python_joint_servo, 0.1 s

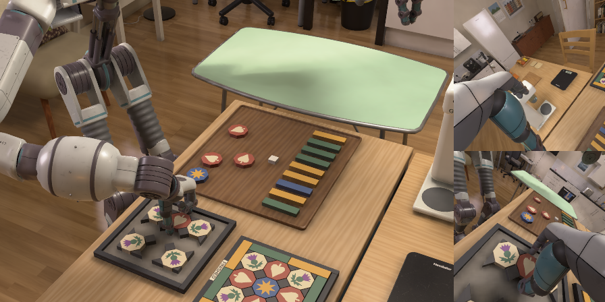R joints 69 53 -60 101 99 -75 -75, 585 -209 31, 0 -1 -100, -35 94 -1, 42, tips 21 15 153, 21 101 155, 9 54 92. L joints 93 49 -31 106 58 -106 33, 740 325 499, 0 0 -100, -100 0 0, 119, tips 22 14 152, 30 -130 154, 6 -130 154. Torso joints 464. Camera 1594 -889 1135, -62 52 -59, 65 76 -1
right.servo_j([1.204, 0.930, -1.046, 1.764, 1.721, -1.303, -1.304])
right.gripper.move(0.042)
right.move_thumb(0.021, 0.015, 0.153)
right.move_index(0.021, 0.101, 0.155)
right.move_middle(0.009, 0.054, 0.092)
left.servo_j([1.628, 0.847, -0.540, 1.843, 1.012, -1.842, 0.583])
left.gripper.move(0.119)
left.move_thumb(0.022, 0.014, 0.152)
left.move_index(0.030, -0.130, 0.154)
left.move_middle(0.006, -0.130, 0.154)
torso.move(0.464)

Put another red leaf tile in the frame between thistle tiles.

right.servo_j([1.206, 0.932, -1.044, 1.768, 1.723, -1.305, -1.300])
right.move_thumb(0.021, 0.015, 0.154)
